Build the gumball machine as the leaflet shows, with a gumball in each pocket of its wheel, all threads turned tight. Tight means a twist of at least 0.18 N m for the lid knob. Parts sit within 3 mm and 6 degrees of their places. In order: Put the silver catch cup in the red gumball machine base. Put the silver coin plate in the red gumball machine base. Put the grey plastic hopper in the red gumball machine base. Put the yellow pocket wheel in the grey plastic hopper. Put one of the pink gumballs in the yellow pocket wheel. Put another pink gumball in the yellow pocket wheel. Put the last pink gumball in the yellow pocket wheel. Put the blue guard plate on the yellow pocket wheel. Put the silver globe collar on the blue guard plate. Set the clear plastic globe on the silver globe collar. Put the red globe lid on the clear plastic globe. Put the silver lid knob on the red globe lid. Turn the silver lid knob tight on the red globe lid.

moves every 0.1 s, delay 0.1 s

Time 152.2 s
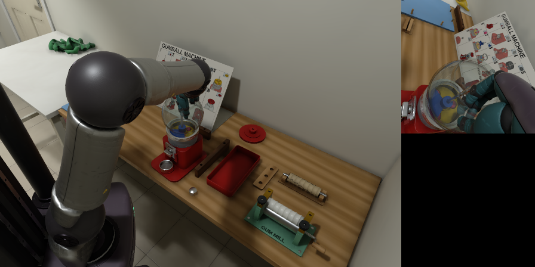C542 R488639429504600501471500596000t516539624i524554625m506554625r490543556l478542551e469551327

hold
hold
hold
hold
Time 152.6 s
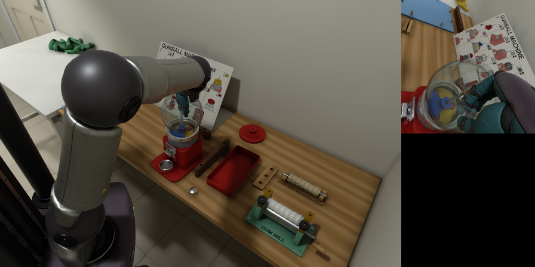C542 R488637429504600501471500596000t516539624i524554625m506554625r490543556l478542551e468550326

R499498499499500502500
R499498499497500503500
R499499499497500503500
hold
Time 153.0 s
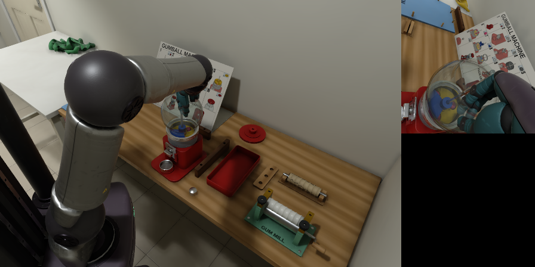C542 R488637428502600499471501596000t516539624i524554625m506554625r490543556l478542551e469550327

Rt501515494
hold
hold
R499499499500500500500
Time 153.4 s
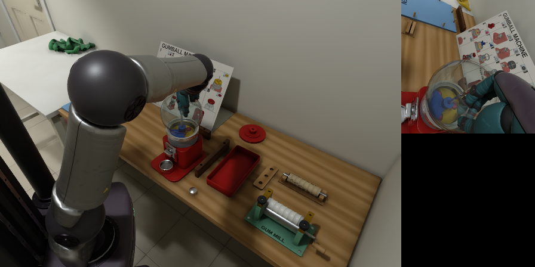C542 R487637428501600498471502596000t515539624i524554625m506554625r490543556l478542551e469551328

hold
R498501499
R499502499
R499503499
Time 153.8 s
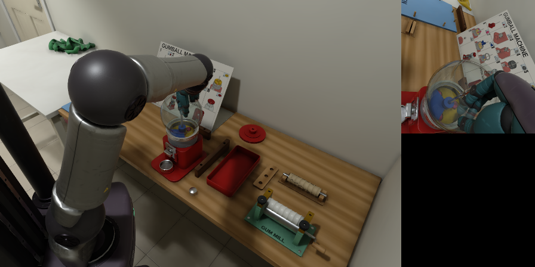C542 R487638429501600497471503596000t515539624i524554625m506554625r490543556l478542551e470551328

R499503499
R499504499
R499503499
R499502499
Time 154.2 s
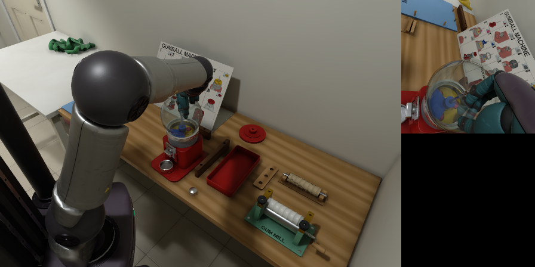C542 R487639429501600497471503596000t515539624i524554625m506554625r490543556l478542551e470551328

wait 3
R499499498500500500500t500507497i499496498m500496498
Rt501500500i500499500m500499500
Rt500498500i500502500m500502500
R499499499t500496500i500504500m500504500
Rt500490500i501512500m500512500r500499502l500499501
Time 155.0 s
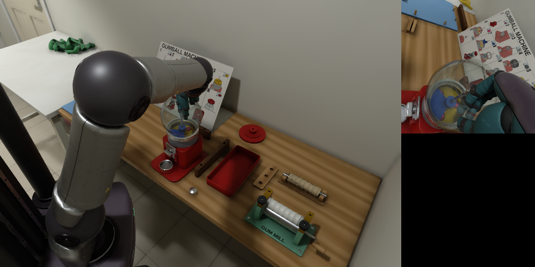C542 R487640428501600497471503596003t515537624i524555625m506555625r490543556l478542551e471551328

Rt500487500i500513500m500512500r500497503l501497503
Rt500491500i500509500m500509500r500498506l500499504
Rt500497500i499503500m500503500r500499504l500499503
Rr500500503l500501504
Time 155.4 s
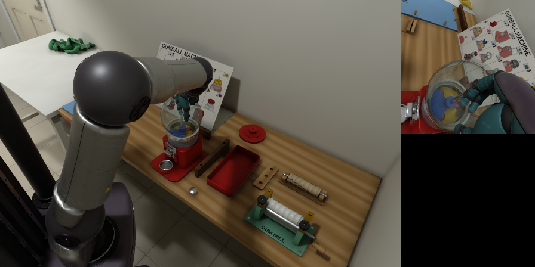C542 R487640429501600497471503596027t515526624i524568625m506567625r490540560l478540554e471551329

Rr500500502l501499504
R499497498502500501500r500500502l501499504
R499493498505500502500r500500502
R500486497507500502500r500500502
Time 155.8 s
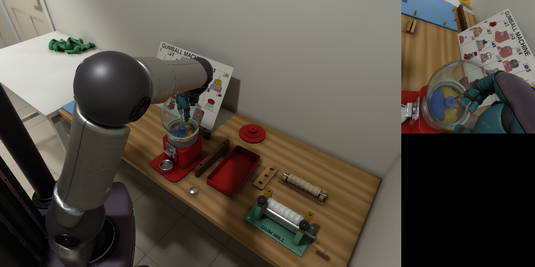C542 R487639429500600499471502596026t515526624i524568625m506567625r490540563l479539559e471551327

R500479497506500502500r500500502
R500474495504500501500
R501472491
R506473488501502500500
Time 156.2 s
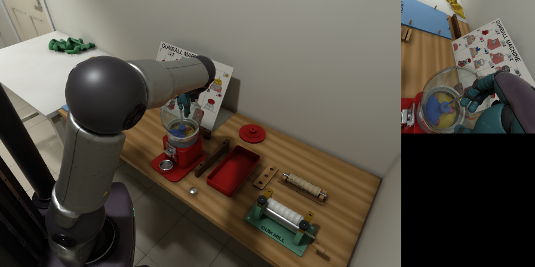C542 R487634428498600505471495596026t515526624i524568625m506567625r490540565l479539559e469551324

R514476490500506500500
R525485499500511500500t500491500i500509500m500509500
R537497511499517500500
R545509521499520500500
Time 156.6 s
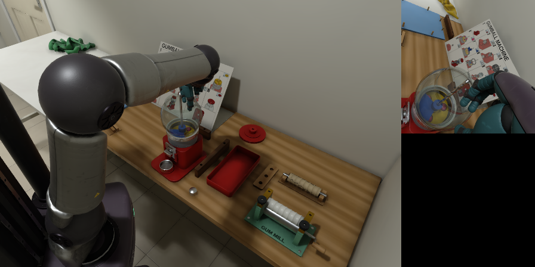C542 R492626426499600505477494597029t515525624i524569625m506569625r490540566l479539559e464549322

R548520527499521500500
R546528530499520500500
R543534531499519499500
R540538531499519499500
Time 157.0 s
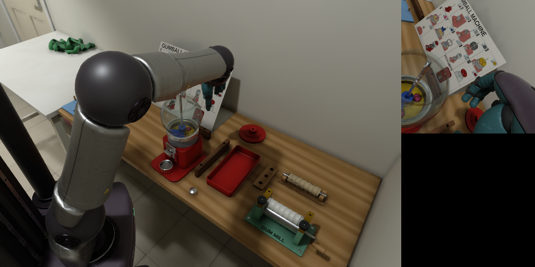C542 R510632436499600504504496600044t515518624i524576625m506576625r490540566l479539559e475553334

R538541532499519499500
R536542532500518499500
R536543532500518499500
R536543531500518499500
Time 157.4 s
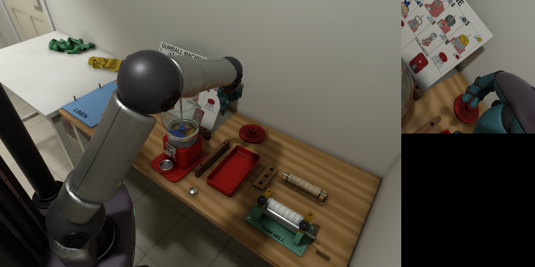C542 R524647447500600502526498596044t515518624i524576625m506576625r490540566l479539559e482561349

R536543531499518499500
R536543532499518499500
R536543532499517499500
R535543532500517500500
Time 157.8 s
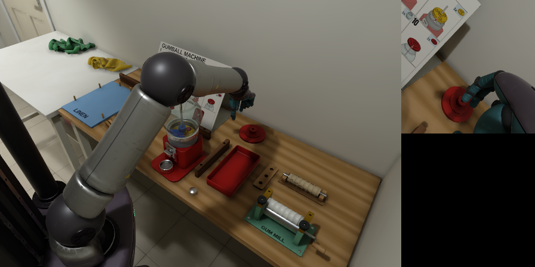C542 R535660457500600501544499590044t515518624i524577625m506576625r490540566l479539559e485568363

R535543531500517500500
R534542530500516500500
R532540529499514499500
R528534525500510499500
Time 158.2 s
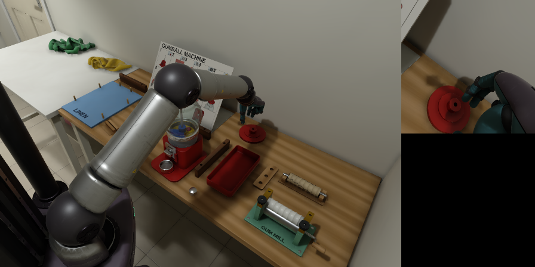C542 R549677470499600500563500578044t515518624i524577625m506576625r490540566l479539559e488588384

R522527520500506499500
R514518512
R507509505
hold
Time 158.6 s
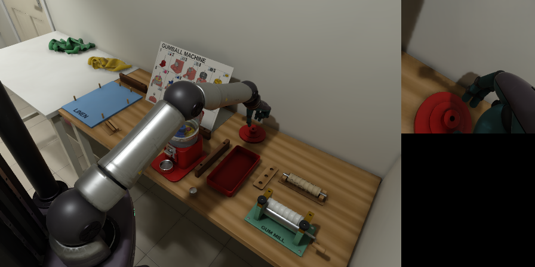C542 R557686477500600500568500573044t515518624i524577625m506576625r490540566l479539559e490601390

hold
hold
R499499499
R499504499
R498513500
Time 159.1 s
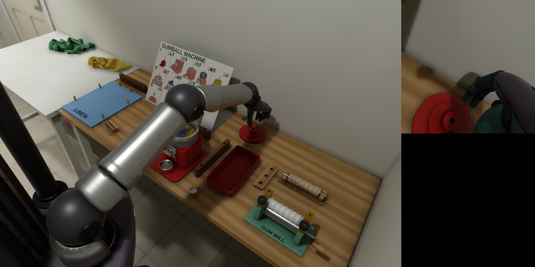C542 R557687477500600500569500573044t515518624i524577625m506576625r490540566l479539559e490601390

R498521500
R498523499
R499520499
R499516499
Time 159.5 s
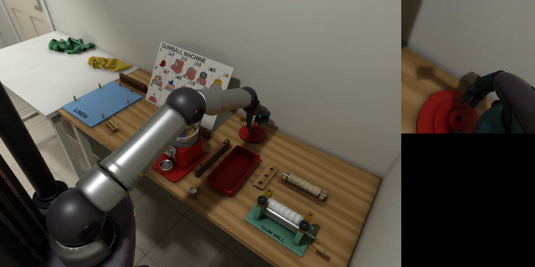C542 R557694477500600500568500573044t515518624i524577625m506576625r490540566l479539559e490606391

R499512499
R500506499
hold
hold
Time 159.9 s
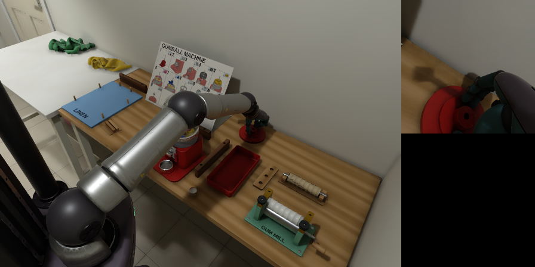C542 R557698477500600500568500573044t515518624i524577625m506576625r490540566l479539559e491608392

Rt500505500i500496500m500495500
hold
Ri500496500m500495500
Rt500504500i500496500m500495500
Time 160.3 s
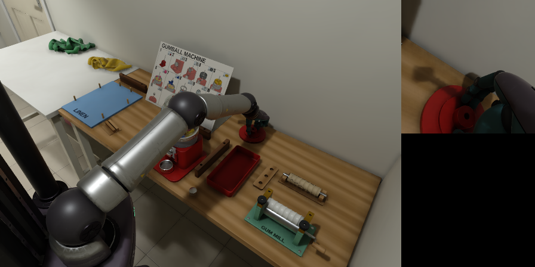C542 R557698477500600500568500573037t515521624i524574625m506573625r490540566l479539559e491608392

Ri500496500m500495500
Rt499503500i500496500m500495500
Rt499503500i500496500m500495500
Rt500504500i500496500m500495500
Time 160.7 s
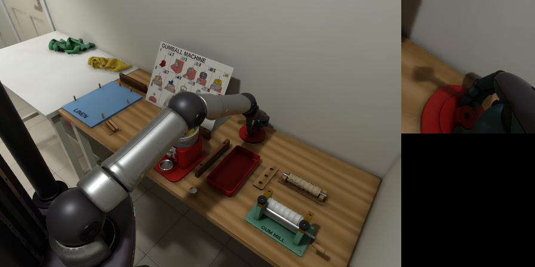C542 R557698477500600500568500573029t515524624i524569625m506567625r490540566l479539559e491608392

Rt500499500i500496500m500501500
Ri500496500
Rt500504499i500499500m500497499
Rt501512498i499498499m500493498r500501498l500500499
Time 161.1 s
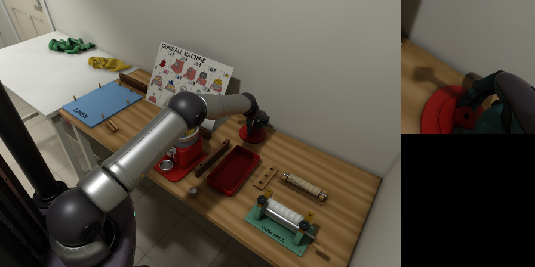C542 R557698477500600500568500573027t515523624i524565625m506566625r490540566l479539559e491608392

Rt501513498i499498499r500500497l501500497
Rt501510498
R499496499t501510498i500496499m500494498r500500497
R499491499t501512497i499495499m500493498r500500497l501500497
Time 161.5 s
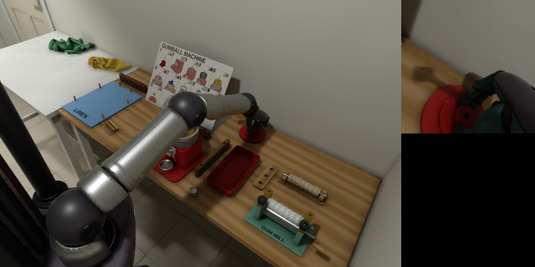C542 R557698477500600500568500573025t515526624i524566625m506565625r490540562l479539557e491608392

R499486499
R499484499t500513497i499494499r500500497
R499487498r500501497l500500498
Rt500514496i499493498m500492497
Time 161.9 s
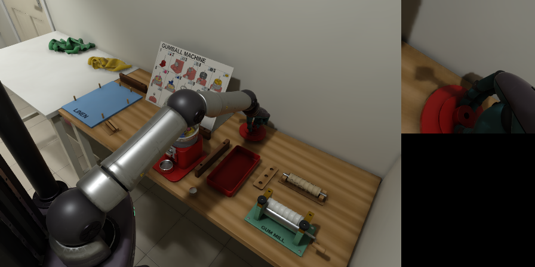C542 R557694477500600500568500573024t516526624i524566626m506565626r490540559l479539554e490605391

R499496498t500516496i499493498m500491497r500501498l500501498
Rt501517495i499492497m499491496
Rr499501499l500501499
Ri499493498l500501499
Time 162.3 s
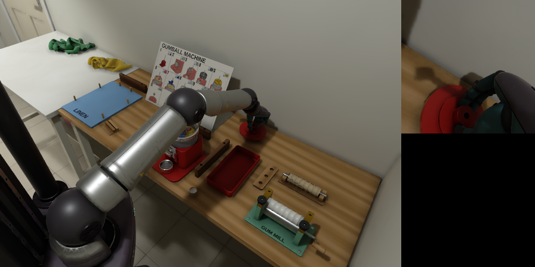C542 R557693477500600500568500573024t515526624i524565625m506565625r490541557l479540552e490605391

R496493498
R490483495500499500500r500501499l500501499
R481470491500497500500
R474458488500493500500
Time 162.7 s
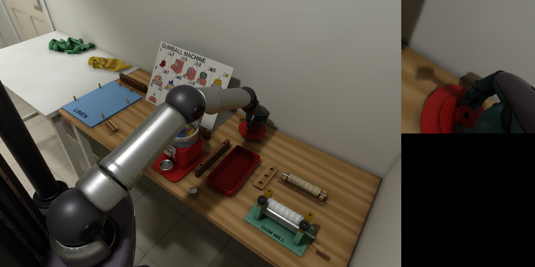C542 R555690476500600500568500573024t515527624i523566625m505564625r490542556l478541551e489602390

R470451485500490500500
R468447484500488500500
R466445484500487500500t500516496i499492498r500501500
R466445484500486500500
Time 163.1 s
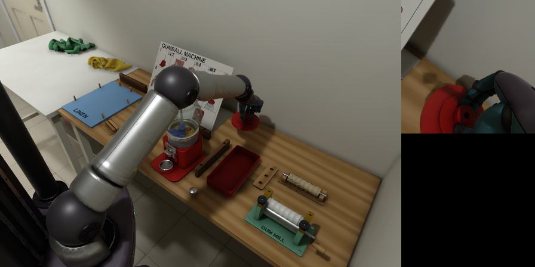C542 R545674472500600500559500581024t516527624i523566625m505564625r490542556l478541551e486585383

R465445484500486500500
R465445483500487500500
R465445483500487500500
R465445483500487500500
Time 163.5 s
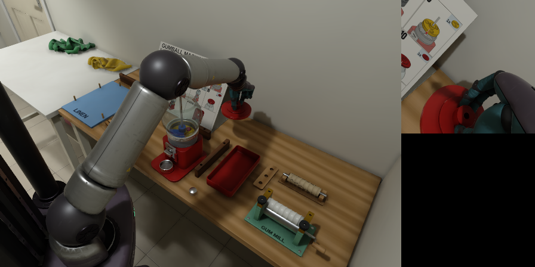C542 R532652466501600501543499590024t515526624i523565625m505564625r490543556l478541551e480567368

R465446483500486500500
R465446483500487500500
R463447483500487500500
R462449482500486500500
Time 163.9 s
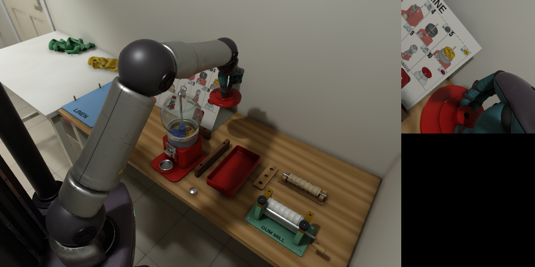C542 R519634460501600501528499596024t515526624i523565625m505564625r490543556l478541551e474558356

R460451480500486500500
R458454479500486500500
R454459477500485500500
R450466476500484500500
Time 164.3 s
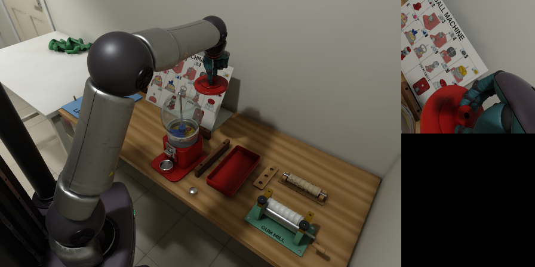C542 R507619454502600501514498599024t515526624i523565625m505564625r490543556l478541551e469553348

R449478474499484500500
R450493474500486501500
R457506477500489501500t499516496
R468513483
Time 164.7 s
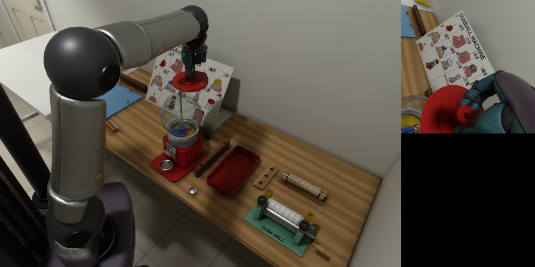C542 R488614445502600502494498600024t515526624i523565625m505564625r490543556l478541551e456546337

R480513489
hold
hold
R499500498
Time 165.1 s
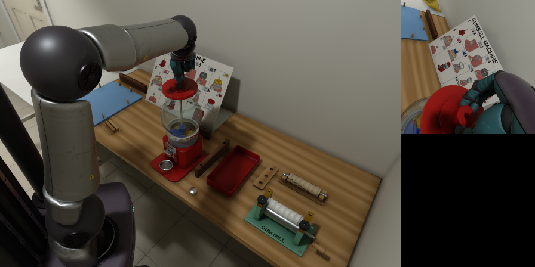C542 R483617442501600502492499600024t514526624i523565625m505564625r490543556l478541551e453546335

hold
hold
R499505499499500501500
R500510499498500502500
R500511499
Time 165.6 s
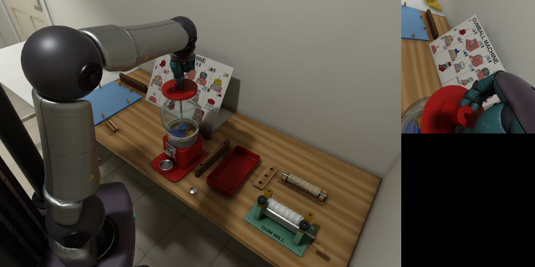C542 R483618442501600501492499600024t514526624i523565625m505564625r490543556l478541551e454546335

R500508498
R499506498
R499505498
hold
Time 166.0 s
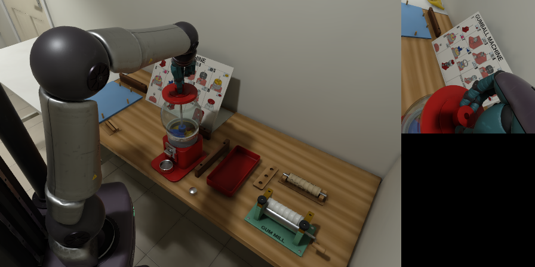C542 R483622442499600500492500600024t514526624i523565625m505564625r490543556l478541551e456546336

hold
Rt501517496
hold
hold
R499506499
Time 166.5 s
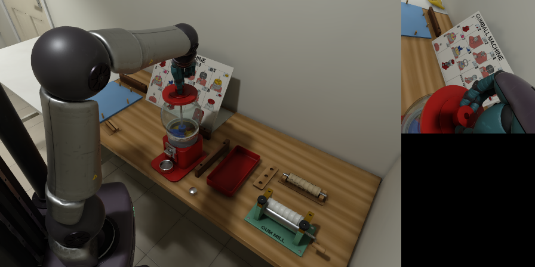C542 R483622442499600500492500600024t514526624i523565625m505564625r490543556l478541551e456546336

R499514499
R499517499
R500515499
R499511499
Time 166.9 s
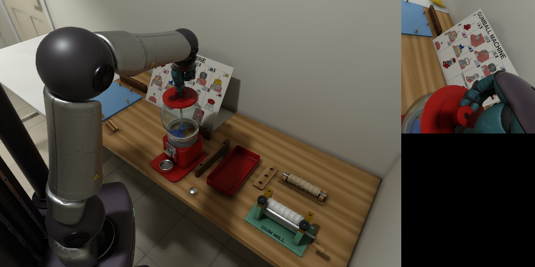C542 R483626442499600500492500600024t514526624i523565625m505564625r490543556l478541551e457547337

R499509499
R499506499
hold
hold
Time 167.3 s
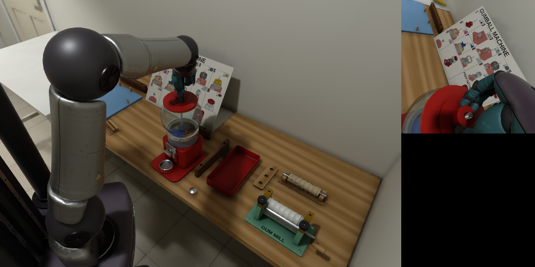C542 R483630442499600500492500600024t514526624i523565625m505564625r490543556l478541551e459547338

hold
Rt501508498i500496499m500496499
Rt500501500i500500501m500499500
Rt500498500i500502500m500502500
Rt500496500i500504500m500504500
Rt500492499i500510499m500510499r500499502l500499501
Rt501492500m500510500r500500504l501497503
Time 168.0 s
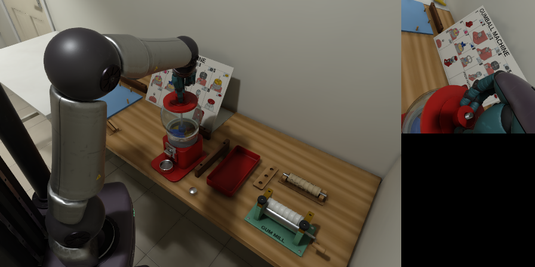C542 R483630442499600500492500600030t514523625i524568625m505567625r490543556l478541551e459547338

Rt501493500i500505500m501507500r500499504l500498505
Rt501498500m501502500r500497504
R499494499t500501500r500497504l500500502
R499484499t500502500r500498504l500501503
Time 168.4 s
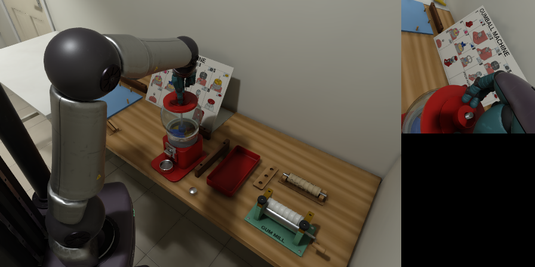C542 R483630442499600500492500600044t515517624i524575625m506575625r490540562l478539556e459547338

R499472496r500500502
R500464489r500500502l500501503
R503467476t500503500i500499500m500499500r500501502l501499502
R507479459t500508499i500496500m500497500r500501500l501499500
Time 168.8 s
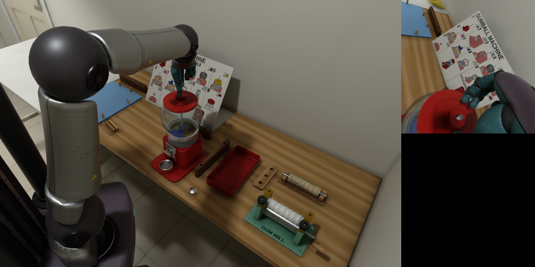C542 R483621440500600500492500600042t515518624i524575625m506575625r490539565l478540559e455546336

R509498447t500503500i500499500m500499500r500501501l501499501
R511516443t500499500
R511531446500497500500i500502500
R511541450499493500500
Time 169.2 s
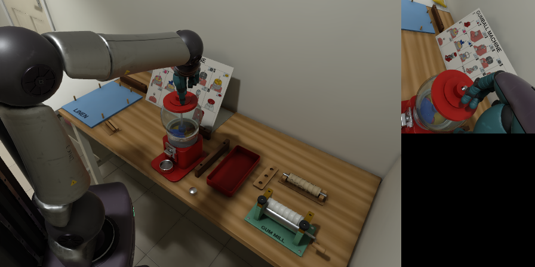C542 R487623421500600500491500600039t515521624i524574625m506574625r490540566l479539560e440543329

R510548456499490500500
R509553462500488500500
R508557469500488500500
R506560476500488500500
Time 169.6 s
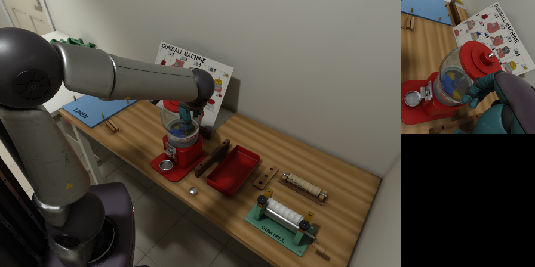C542 R490641407500600500478500598040t515520624i524574625m506574625r490540566l479539560e446544328

R504562481500488500500
R503564485500489500500
R503564487500489499500
R503564489500489499500
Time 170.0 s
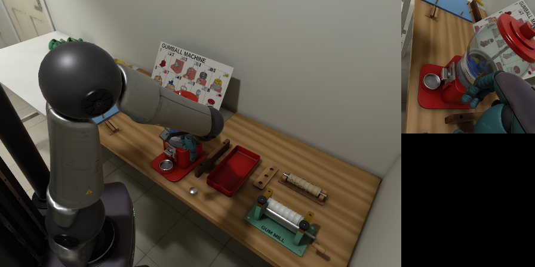C542 R492663402499600500465500594040t515520624i524574625m506574625r490540566l479539560e468550328

R502562490500489499500
R501560491501490499500
R501552492501492499500
R500540494500495500500
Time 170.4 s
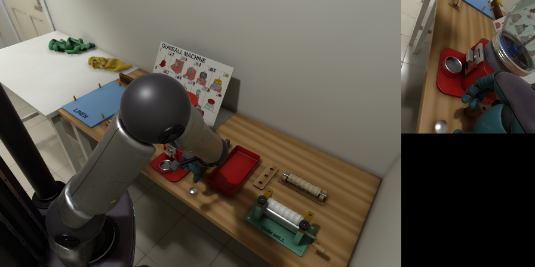C542 R493683399500600500454500589040t515520624i524574625m506574625r490540566l479539560e484559328

R500525496
R499513498
hold
hold
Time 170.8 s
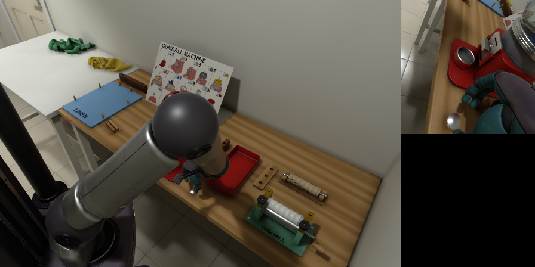C542 R493692398500600500452500588040t515520624i524574625m506574625r490540566l479539560e495567329

hold
R499507499
R500515499
R500520499501500500500
R500519499
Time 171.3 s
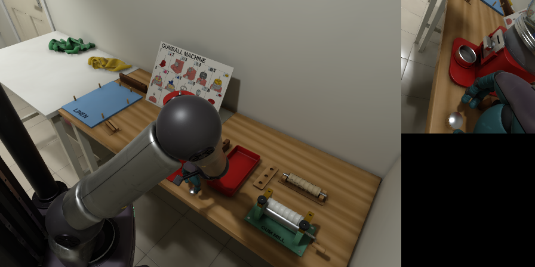C542 R493694398500600500452500588040t515520624i524574625m506574625r490540566l479539560e497569329

R499516499
R499513499
R499509500
hold
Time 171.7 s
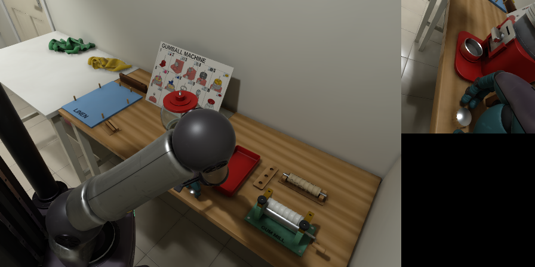C542 R493700398500600500452500588040t515520624i524574625m506574625r490540566l479539560e502575328

hold
Rt500505500i500495500m500496500
hold
Rt500505500i500495500m500496500
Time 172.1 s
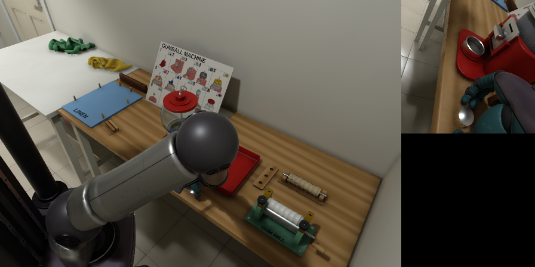C542 R493702398500600500452500588036t515522624i524572625m506572625r490540566l479539560e503576328

Rt500504500i500495500m500496500
Rt500504500i500495500m500496500
Ri500495500m500496500
Rt500504500i500495500m500496500
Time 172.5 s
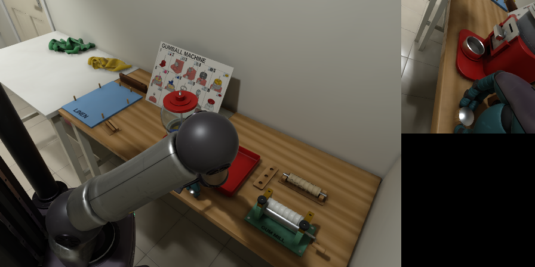C542 R493702398500600500452500588025t515527624i524566625m506567625r490540566l479539560e503576328

Rt500499500i500499500m500496500
Ri500501500m500498500
Rt500506498i499497499m500499499l500500499
Rt501513497i499494498m500497498r500500497l500500498
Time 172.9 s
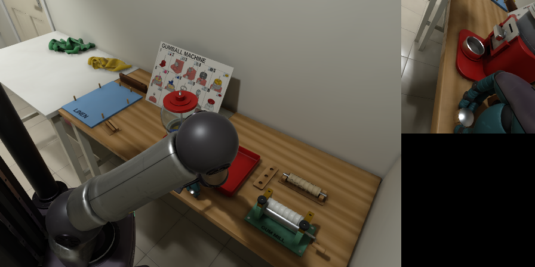C542 R493702398500600500452500588024t515526625i524564626m506565625r490540566l479539560e503576328

Rt501510498i499495499m500498499l501500497
R499498499t501509498m500496499r500500497
R499494499t501509498i499495499r500500497l501501497
R499489499t501510498i499494499r500500497
